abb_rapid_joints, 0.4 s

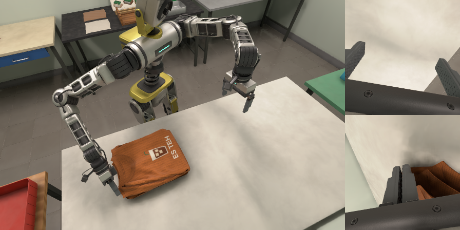R joints 121 131 -146 101 -113 18 -94, 295 -560 55, 73 -14 -67, -65 17 -74, 3. L joints 105 2 -91 59 101 -97 -50, 513 -14 351, 3 1 -100, -95 30 -3, 110. Torso joints 483. Base. Camera 675 -566 912, -43 46 -78, 76 65 -4
T_ROB_R: MoveAbsJ [121.3,131.4,-146.4,101.4,-113.3,17.7,-94.0], vmax, fine, tool0;
T_ROB_R: g_MoveTo 2.5;
T_ROB_L: MoveAbsJ [105.4,2.0,-90.8,58.7,101.4,-97.4,-50.2], vmax, fine, tool0;
T_ROB_L: g_MoveTo 110.0;
Set_torso [483.3];
Set_base [0.0,0.0,0.0];

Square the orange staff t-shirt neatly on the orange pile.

T_ROB_R: MoveAbsJ [126.8,137.0,-146.1,96.3,-84.2,19.3,-133.0], vmax, fine, tool0;
T_ROB_R: g_MoveTo 0.0;
T_ROB_L: MoveAbsJ [105.4,2.0,-90.9,58.8,101.4,-97.4,-50.1], vmax, fine, tool0;
Set_torso [484.4];
Set_base [-0.1,0.0,0.0];
